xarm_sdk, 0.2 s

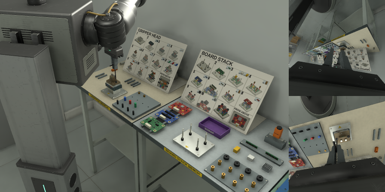R 488 -107 1041, 0 0 -100, 56 83 0, 4. L 399 308 1107, 0 -71 -71, 100 0 -1, 22. Base. Camera -860 -622 1774, 81 21 -54, 24 -97 -1
right.set_servo_cartesian([488.5, -106.6, 1041.2, 180.0, 0.3, 145.7])
right.set_gripper_position(34)
left.set_servo_cartesian([398.9, 308.1, 1107.1, -179.6, 45.0, 90.4])
left.set_gripper_position(167)
base.move(0.0, 0.0, 0.0)

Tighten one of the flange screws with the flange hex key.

right.set_servo_cartesian([488.4, -106.3, 1041.4, 180.0, 0.3, 145.6])
right.set_gripper_position(0)
left.set_servo_cartesian([398.7, 308.4, 1107.1, -179.6, 45.0, 90.4])
